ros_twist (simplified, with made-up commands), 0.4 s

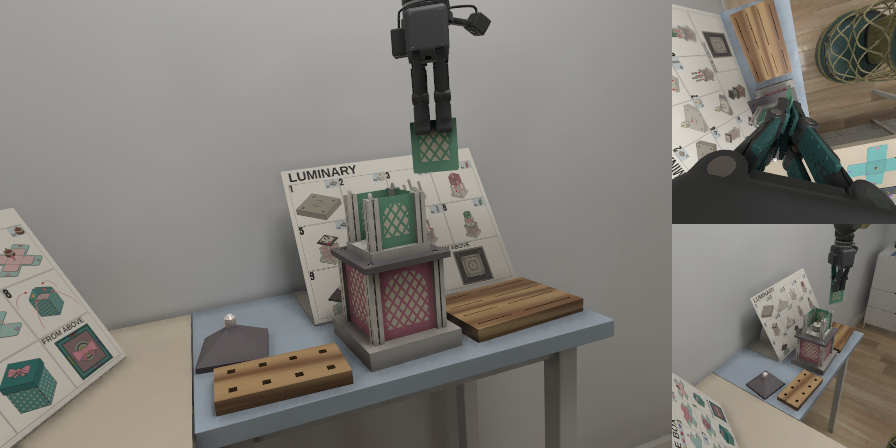R 611 -7 331, -1 0 -100, -83 56 0, 1. Camera 30 365 335, 92 -33 -20, -36 -93 -10

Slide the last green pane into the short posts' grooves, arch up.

twist: {linear: {x: 0.029, y: 0.079, z: 0.004}, angular: {x: -0.01, y: 0.00, z: -0.74}}
gripper: {position: 0.000}
